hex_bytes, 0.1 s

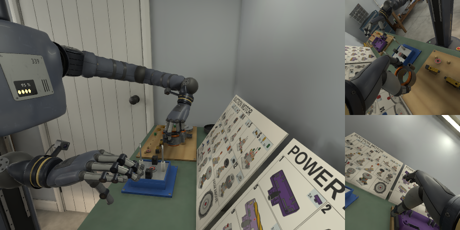R -110 246 313, 77 64 2, 64 -76 -11, 96, tips 15 -12 123, 21 106 124, 4 106 125, -13 107 122, -28 104 102. L 4 278 646, 0 100 0, 52 0 85, 54, tips 15 -12 124, 24 -82 126, 6 -81 125, -10 -40 57, -21 -40 52. Base. Camera 372, 0 28 96, 100 1 0

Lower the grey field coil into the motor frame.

8008008008008008000008008008008008008008008008008008008008008008007E76FC7587FB7FE83F9698008008008008008008008008007FD7F07F4800800800800800800
